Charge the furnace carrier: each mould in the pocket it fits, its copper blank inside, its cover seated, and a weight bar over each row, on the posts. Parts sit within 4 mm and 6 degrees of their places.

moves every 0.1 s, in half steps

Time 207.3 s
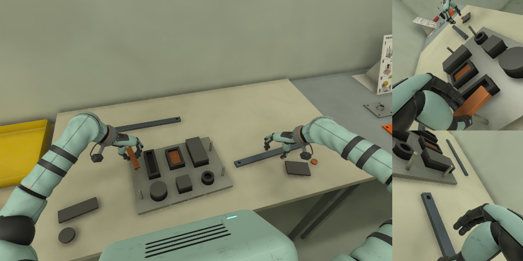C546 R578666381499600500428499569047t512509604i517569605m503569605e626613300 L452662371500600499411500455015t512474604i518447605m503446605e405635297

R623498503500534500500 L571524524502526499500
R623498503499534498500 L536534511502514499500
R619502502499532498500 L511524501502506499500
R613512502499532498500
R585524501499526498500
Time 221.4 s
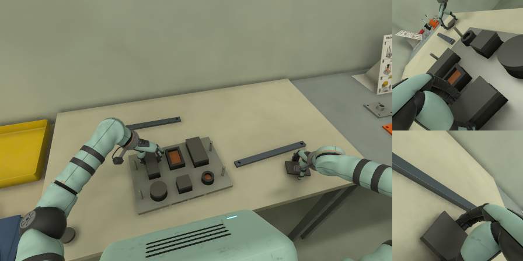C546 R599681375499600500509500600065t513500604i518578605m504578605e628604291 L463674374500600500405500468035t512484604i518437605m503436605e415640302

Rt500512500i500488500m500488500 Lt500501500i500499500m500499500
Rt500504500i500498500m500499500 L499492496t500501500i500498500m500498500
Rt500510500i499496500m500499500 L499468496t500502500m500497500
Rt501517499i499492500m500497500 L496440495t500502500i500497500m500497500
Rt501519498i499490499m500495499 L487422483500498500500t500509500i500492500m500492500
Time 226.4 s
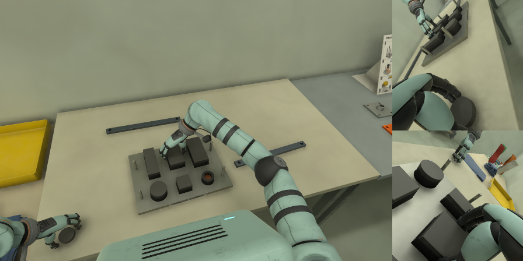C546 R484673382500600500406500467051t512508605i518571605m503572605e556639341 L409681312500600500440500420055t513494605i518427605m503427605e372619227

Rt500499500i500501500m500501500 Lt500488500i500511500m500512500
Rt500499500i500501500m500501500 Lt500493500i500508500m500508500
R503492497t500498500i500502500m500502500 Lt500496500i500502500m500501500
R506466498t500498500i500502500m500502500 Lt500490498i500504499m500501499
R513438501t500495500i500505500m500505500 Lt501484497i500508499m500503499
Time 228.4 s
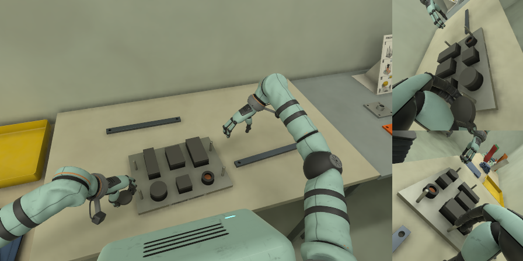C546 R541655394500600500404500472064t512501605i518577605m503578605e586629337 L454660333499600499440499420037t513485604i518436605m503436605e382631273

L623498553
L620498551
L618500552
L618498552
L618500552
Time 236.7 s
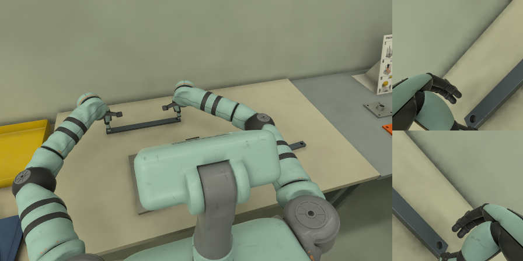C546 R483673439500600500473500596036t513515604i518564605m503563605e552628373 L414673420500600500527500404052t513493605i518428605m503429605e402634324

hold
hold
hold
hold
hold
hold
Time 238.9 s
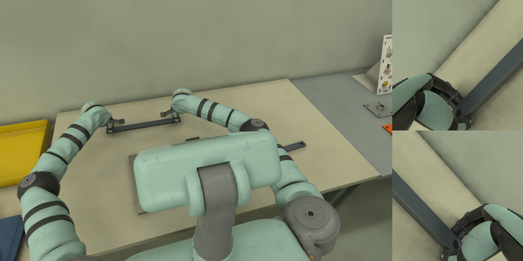C546 R481681438500600500474500596024t513521604i518558606m503556605e548633372 L414682420500600500527500404019t513475603i517444605m503443604e403638324

Rt500505499i500497499m500499499 Lt501484495i500512497m500506499
Rt501512496i500495498m500497498
Rt502519493i499490496m500494497
Rt502518494
Rt502518495i499489497m500492498
hold
R503494497t502518494 L501496498
R503480497 L501480498
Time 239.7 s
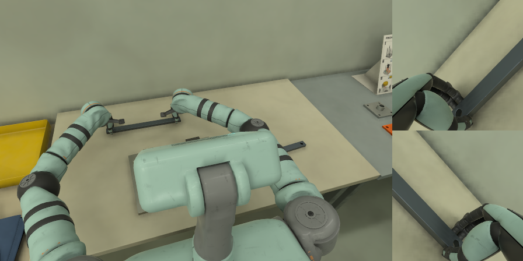C546 R481681438500600500473500596019t513524604i517556605m503556605e548633372 L414682420500600500527500404019t513475604i518444605m503443605e403638324

R501458496 L500458494
R499426490501498502500 L500426484500498500500
R497404476502496501500 L499406467500496500500
R490410449502496499500 L492408442500496500500
R481432424500496500500e511464501 L483430417500496500500
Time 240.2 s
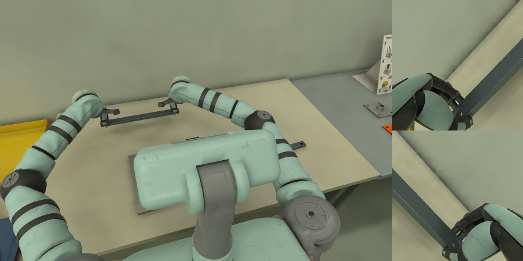C546 R479664433500600500471500596019t513524604i517556605m503556606e552625373 L413664413500600500529500404019t513475604i518444605m503443605e397630319

R475458411498496501500e511472501 L479460402500496500500
R474482408498496501500e504486499 L478484398498496499500e445480424
R478494423e498494499 L481494416
R486494444 L487494439498498501500
R496496470 L497496466
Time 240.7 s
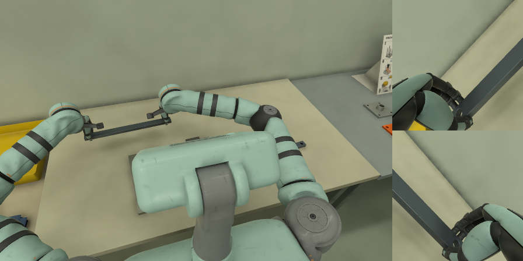C546 R473660412500600500468500595019t513524604i517556605m503556606e554620373 L407660390500600501532501405019t513475604i518444605m503443605e383625300

R502494491500498500500t501517494m501492496
hold
Li499512496m501506497
hold
hold
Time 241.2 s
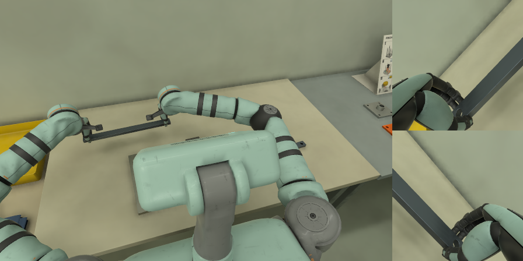C546 R473660412500600500467500595019t513524604i517556605m503556605e554620373 L407660389500600500532500405019t513475604i517444605m504444605e383625299

hold
R505492496 L503492497
hold
R503494497
hold
hold
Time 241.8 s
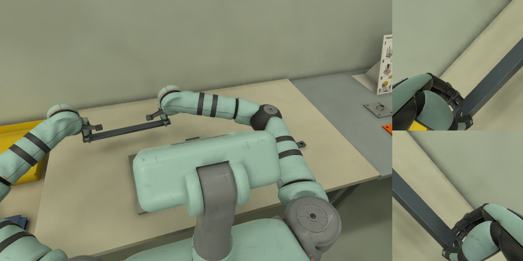C546 R473659411500600500468500595019t513524604i517556605m503556605e554619373 L407660389500600500532500405019t513475604i517444605m504444604e383625299

B498497500
B492489500
B483478501
B474468501
B468461501
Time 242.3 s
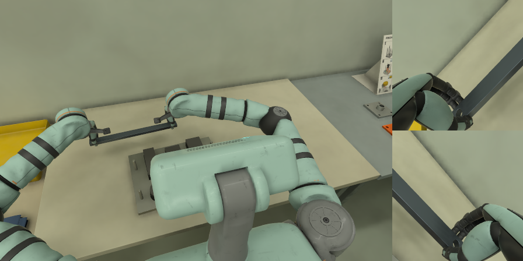C546 R482660408500600500467500595019t513524604i517556605m503556605e566619369 L416661385500600499532499405019t513475604i517444605m504444604e393624295

B465456501
B464455501
B465457501
B470462501
B477471500
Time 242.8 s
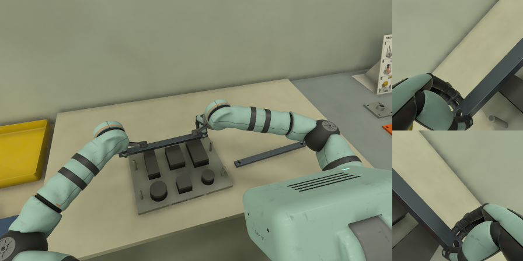C546 R510659395500600500467500594019t513524604i517555605m503556605e591620357 L445659372500600500533500406019t513475604i517444605m504444604e420625282

B485481500
B493491500
hold
hold
hold
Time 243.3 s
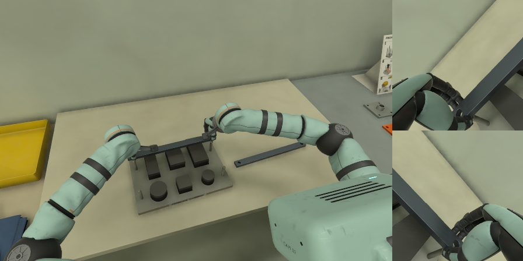C546 R515660393500600500467500594019t513524604i517556605m503556605e597620355 L449660370500600499533499406019t513475604i517444605m504444604e427625280

hold
hold
hold
hold
hold
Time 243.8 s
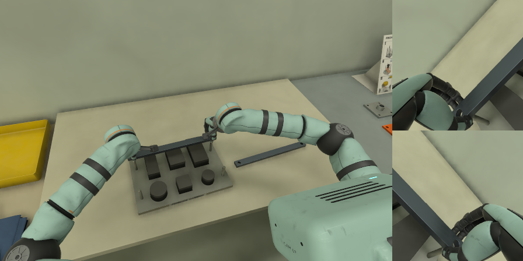C546 R516659392500600500467500594019t513524604i517555605m503556605e598619355 L450660370500600500533500405019t513475604i517444605m504444604e426625280

hold
hold
R505492496
hold
hold
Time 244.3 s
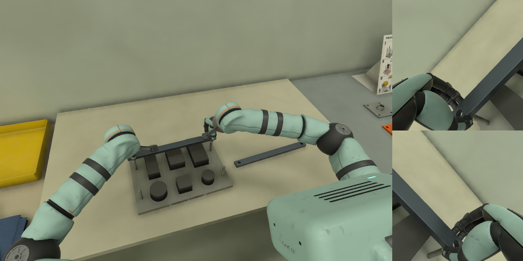C546 R516659393500600500467500594019t513524604i517555605m503556605e598619355 L450660370500600500533500405019t513475604i517444605m504444604e426625280

hold
Lt502484495
L503492497
R506494498
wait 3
R505508496 L504506499
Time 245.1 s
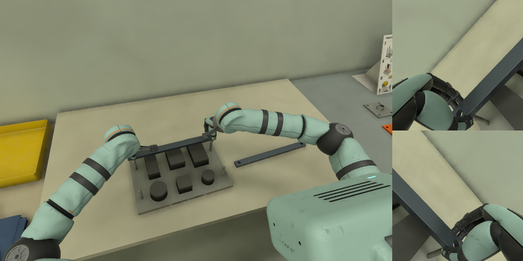C546 R516659393500600500467500594019t513524604i517555605m503556605e598619355 L450660370500600500533500405019t514476604i517444605m504444604e426625280

R508520498 L506518500
R508522498 L506522498
R506518498 L503518497
R503516497 L501516498
R503516495 L501516498
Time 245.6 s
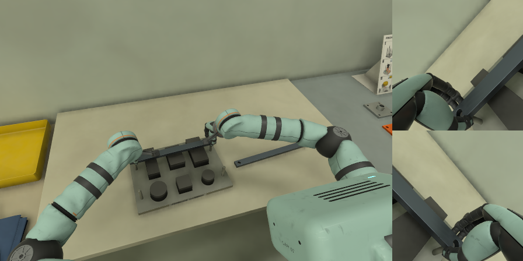C546 R516666393500600500467500594019t513524604i517556605m503556605e599623355 L450666370500600500533500405019t514476604i517444605m504444604e426628280

R503516497 L501514498
R504514499 L503512497
hold
R503496497
hold
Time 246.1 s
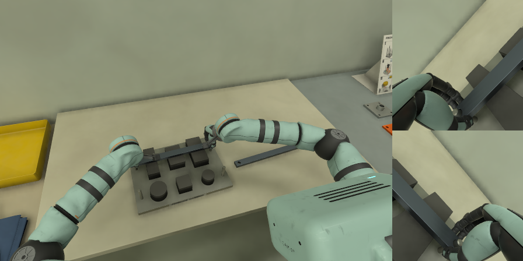C546 R516670393500600500467500594019t513524604i517555605m503556605e599625355 L450670370500600500533500405019t514476604i517444605m504444604e426629280

hold
hold
R503498497500502500500t500513496i500492498m500495498 L501496498502502499500t501487496i500508498m499504499
Rt500505499i500497499m500498499 Lt500496499i500503499m500501500
Rt500499500i500501500m500501500 L501496498500500500500t500501500i500499500m500499500
R504492499i500501500m500501500 L502492499t500502500i500499500m501499500
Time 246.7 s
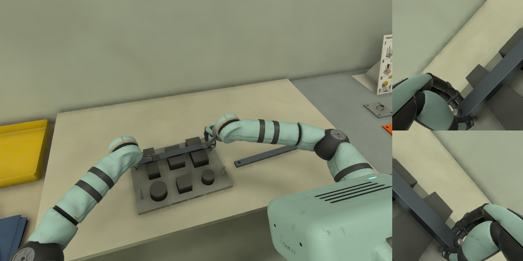C546 R516670393500600500468500595022t513523604i517557605m503557605e598625355 L450670370500600500532500405022t514477604i518443605m504443605e426630280

R506468498t500498500i500502500m500501500 L506468498t500502500i500498500m500498500
R516446500t500498500i500502500m500502500 L516446498t500502500i500498500m500497500
R559456504t500494500i500505500m500505500 L557456503t500506500i500495500m500495500
R603476511498498501500t500494500i500505500m500505500 L600476507500498500500
R623490516498498501500t500495500m500504500 L622488512t499505500i500496500
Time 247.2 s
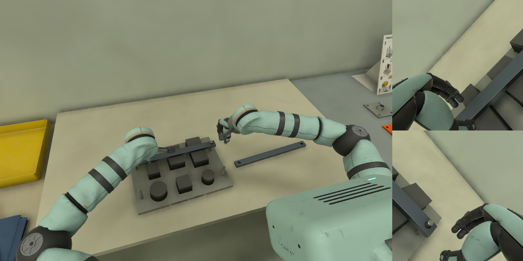C546 R532661395499600500467500594032t513517604i518562605m503562605e610621355 L465662372500600500533500406032t514483604i518438605m504438605e430626286

R625496517t500497500 L624494513
R625498515 L620496512
R622498514 L619496508500498500500m499499500
R622496512 L619496508
R624496513500498500500 L619496510
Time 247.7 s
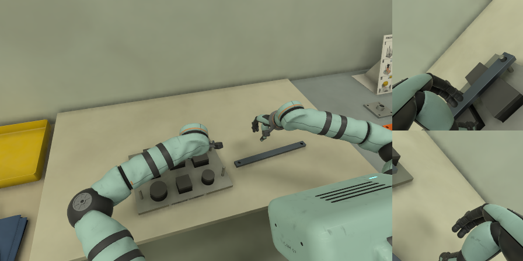C546 R566661399499600500467499594035t513515604i518563605m503563605e640621348 L499662375500600500534500406035t513484604i518437605m503436605e445625305

R624498513 L619496510
R622498514 L619498508
R620498514 L619498508500498500500
R618502513499498498500e556482447 L617502509
R613516512 L610518509
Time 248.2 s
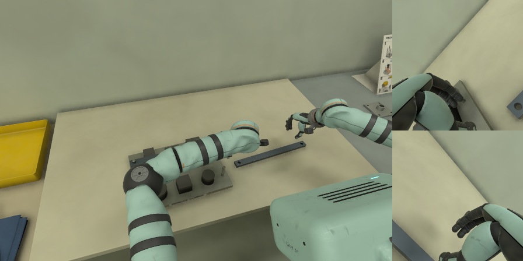C546 R600663403499600500465499594035t513515604i518563605m503563605e662618332 L532663379499600499535499406035t513485604i518437605m503436605e471622320

R603532513 L600534507501500498500
R569544508 L565544503
R534544501 L531544500
R510526499 L508528500
hold
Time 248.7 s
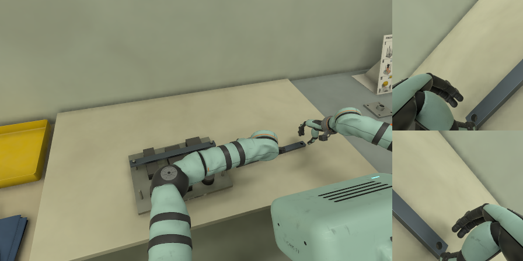C546 R613673405499600500465500594035t513515604i518563605m503563605e667619326 L545673380500600499535499406035t513485604i518437605m503436605e486628323

L497496497502500499500
hold
R499496496
hold
L495498497
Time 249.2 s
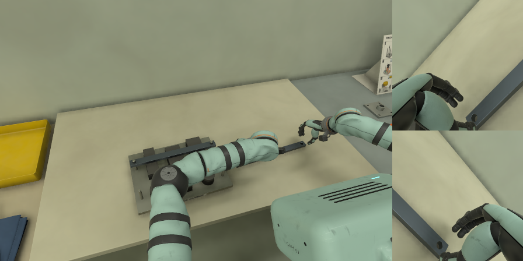C546 R613673405500600500465500594035t513515604i518563605m503563605e668619326 L545673380500600500535500406035t513485604i518437605m503436605e486628323

L495498497
hold
L498498499
hold
hold
R493506496 L503506497
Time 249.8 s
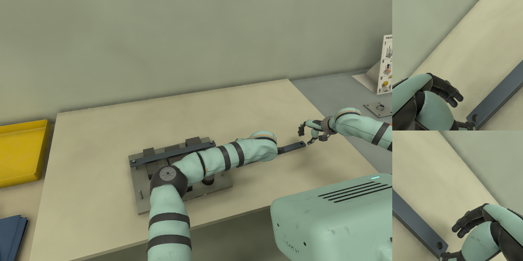C546 R613673405500600500465500594035t513515604i518563605m503563605e668619326 L544673380500600500535500406035t513485604i518437605m503436605e486628323

R488518495 L506518498
R491526496 L504526499
R495528497499500498500 L502530499
R497524497 L499526498500500500500
R497518497 L499518496
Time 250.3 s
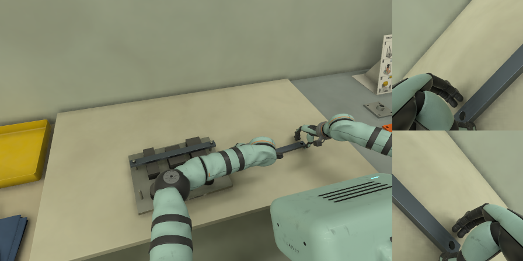C546 R611680405500600500465500594035t513515604i518563605m503563605e667622327 L546681381500600500535500406035t513485604i518437605m503436605e487632323

R499510496 L499508496
R501502496500500500500
Lt500501501
R499500498
Rt500503500i500498500m500497500 Lt500498501i500502501m500502501
Rt500508500i500492500m500492500 Lt500492500i500507500m500507500
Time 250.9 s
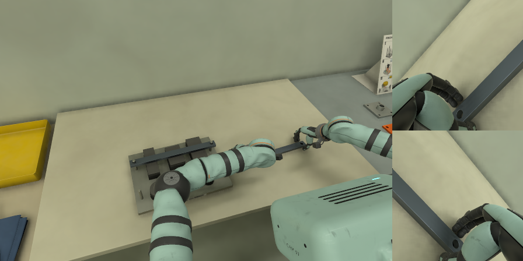C546 R611681405500600500465500594035t513516604i518564605m503563605e667622327 L546682381500600500535500406035t513484605i518436605m503437605e487633323

Rt500512500i500488500m500488500 Lt500488500i500512500m500511500
R499500498i500488500 Lt500495499i500506499m500502500
Rt500498500i500494500m500495500 Lt501487497i500507498m501503499
Rt500501499i500499499m500498499 Lt502481494i500510497m501505498
Rt501509497i500495498m500496498 Lt502478493i499512497
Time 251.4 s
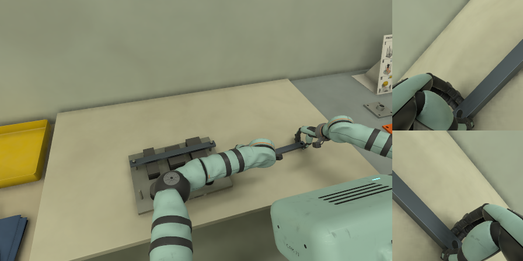C546 R611681405500600500465500594022t513521604i518555605m503555605e667623328 L546682380500600500535500406020t513477604i518445605m504445604e487633323

Rt502518495i500491497m500495498 Li499511497
R499498498t502522493i499487496m500493497 L498498499m500505498
R499484498 L498484499i500511496
R499464496 L498466499
R492436492i500488496 L490436494
R479414485 L477414486
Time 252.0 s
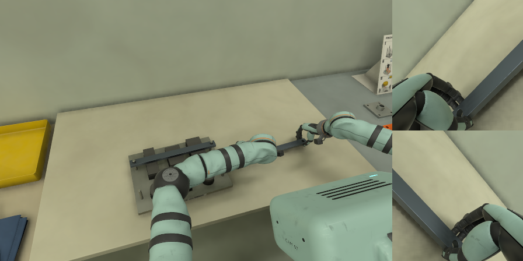C546 R611675405500600499465500594019t513523604i517554605m503555605e667620327 L545675381500600500535500406019t513476604i518445605m504444605e486629323

R455414473 L455416473
R435430466 L435432466
R419452462500502500500 L417454463
R411472458 L410474461498502501500
R408486455e461502540 L407488457
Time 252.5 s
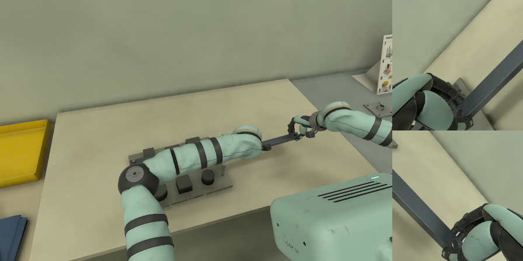C546 R593660396500600500466500594019t513523604i518554605m503555605e662617331 L527660372500600500534500406019t513476604i518445605m504444605e466620318

R408492453 L407492456
R407492451 L406494454
R408494453 L406496454
R406496454 L407496456
R406496454 L407496456498502501500
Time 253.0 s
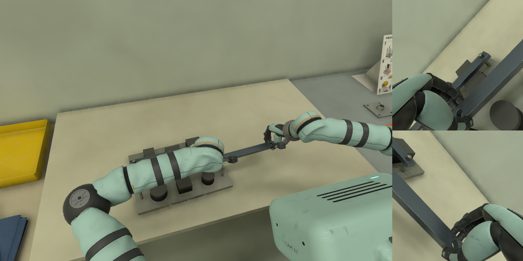C546 R567660384500600500466500594019t513523604i518554605m503555605e648618343 L501660361500600500534500406019t513476604i518445605m504444605e443620303

R408494453 L407498456
R408494453500502500500 L407496456e438512418
R408494453 L407496456e445510414
R410494454 L409496457e452498410
R413494456 L411496458
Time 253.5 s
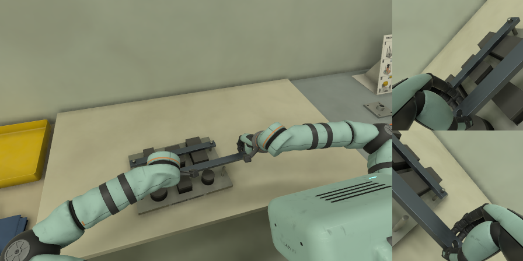C546 R542660372501600500467501594019t513523604i518554605m503555605e624616353 L475660349500600500533500406019t513476604i518445605m504444605e426621278

R420494458501500502500 L416494461
R436496466 L435494466
R458496474 L456494477500502500500
R482494486 L480494489
hold
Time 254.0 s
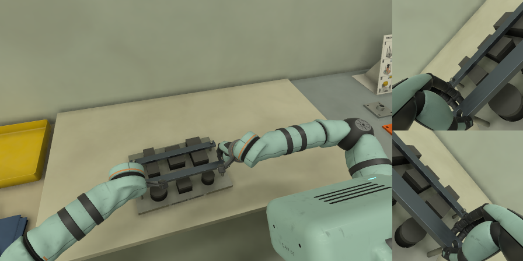C546 R526660364500600500467500595019t513523604i518554605m503555605e608614355 L459660342500600500532500405019t513476604i518445605m504444605e421617261

hold
hold
R501494498
hold
R501494498 L503494497
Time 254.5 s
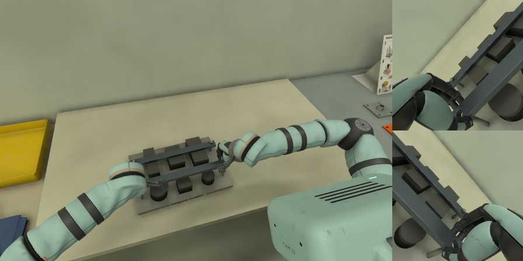C546 R526660365500600500467500595019t513523604i518554605m503555605e608614355 L459660342500600500532500405019t513476604i518445605m504444605e421617260

R501496498 L505494496
R501496498
R501494498
hold
hold
R503506497 L506506498
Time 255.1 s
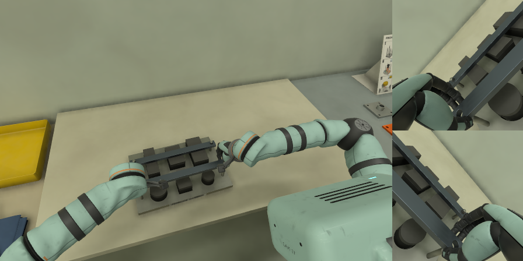C546 R526660365500600500467500595019t512523604i518554605m503555605e608614355 L460660342500600500532500405019t513476604i518445605m504444605e421617260

R503518497 L508518498
R503520497 L508520498
R503518497 L506518498t503481494i499512496m500506498
R501518496 L504516499
R501516496 L503516497
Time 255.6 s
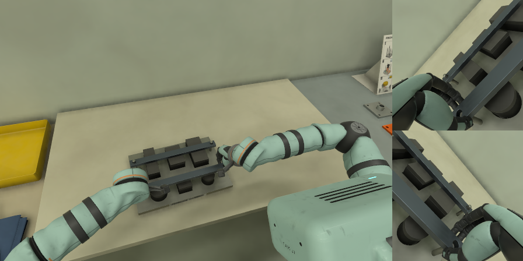C546 R526666365500600500467500595019t512523604i518554605m503555605e608618355 L460667342500600500532500405019t512476604i517445605m504444605e421620261

R501516496 L503514497
R501514496 L504512499
R501506498
hold
hold
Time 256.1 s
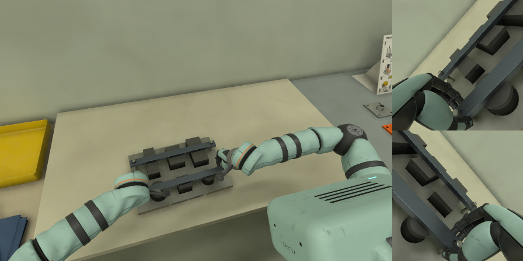C546 R526670365500600500467500595019t512523604i518554605m503555605e608621355 L460670342500600500532500405019t512476604i517445605m503444605e421621261

R503498495t501515496i499491497m501494498 L504498499t503486496i500509497m500505498
Rt500505499i500497499m500498499 Lt501495499i500503499m500502499
R501496498t500499500i500501500m500501500 Lt500501500i500499500m500499500
R502492499t500499500m500501500 L504490499t500501500i500499500
R501470498t500499500i500502500m500502500 L503462497t500502500i500498500m500498500
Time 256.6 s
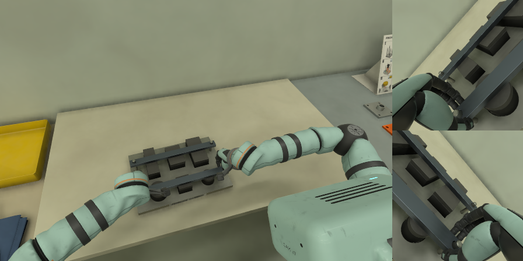C546 R526669365500600500467500595023t512521604i518556605m503556605e608621355 L460669342500600500532500405022t512478604i517443605m503443605e421621261

R503442497t500498500i500502500m500503500 L503426495t500502500i500498500m500497500
R508412492t500495500i500506500m500506500 L501392487t500506500i500494500m500494500
R513394480t501492500i500509500m500508500 L498380478t500508500i500493500m500493500
R527408457m500507500 L493414458i500494500
R540434437 L489458445
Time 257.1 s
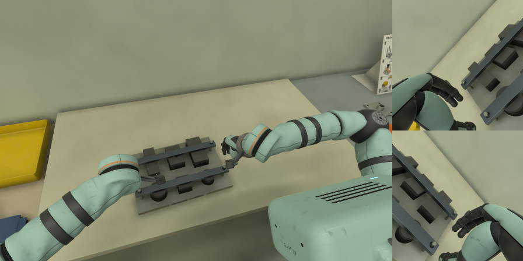C546 R530646358500600500467500594038t513514604i518565605m503565605e610605353 L459645335500600500532500405037t512486604i517436605m503436605e421610255

R540466437 L492484463i500498500
R534488449 L498494486m500499500
R519498472m501500500
R508500492
hold
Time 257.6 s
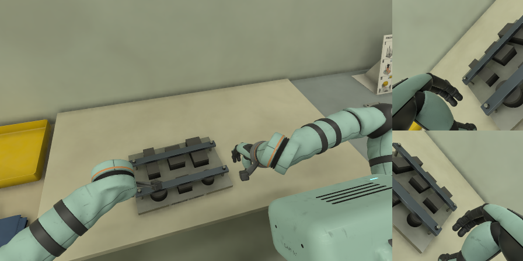C546 R535644349500600500467500594040t513513604i518566605m504566605e615598350 L458644332500600500532500405039t512487604i517435605m503434605e422608249

L501496498
hold
hold
hold
hold
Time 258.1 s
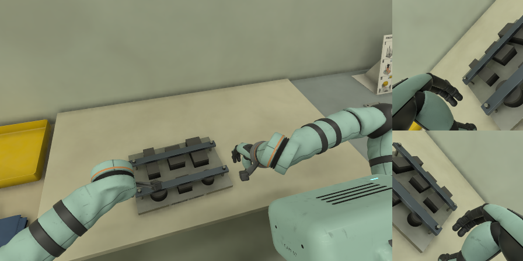C546 R535644349500600500467500595040t513513604i518566605m504566605e615597350 L458644332500600500532500405039t512487604i517435605m503434605e422608249

hold
hold
hold
hold
hold
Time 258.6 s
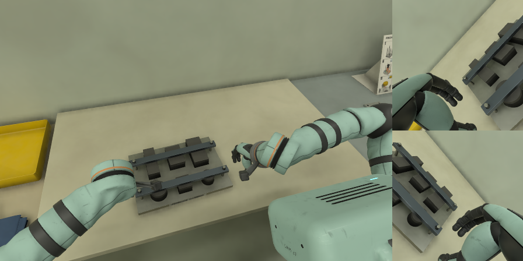C546 R535644349500600500467500594040t513513604i518566605m504566605e615597350 L458644332500600500532500405039t512487604i517435605m503434605e422608249

done
